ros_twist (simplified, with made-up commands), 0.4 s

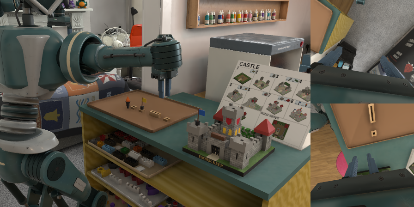R 282 -430 951, -1 -3 -100, 93 -36 0, 27. L 478 233 1102, 0 0 -100, 0 100 0, 110. Base. Camera -820 -830 1322, 88 35 -33, 38 -93 2

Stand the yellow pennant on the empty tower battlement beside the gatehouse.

right_twist: {linear: {x: 0.147, y: 0.184, z: -0.043}, angular: {x: 0.03, y: 0.00, z: 0.00}}
right_gripper: {position: 0.027}
left_twist: {linear: {x: 0.000, y: 0.000, z: 0.000}, angular: {x: 0.00, y: 0.00, z: 0.00}}
left_gripper: {position: 0.110}
cmd_vel: {linear: {x: 0.000, y: 0.000}, angular: {z: 0.000}}
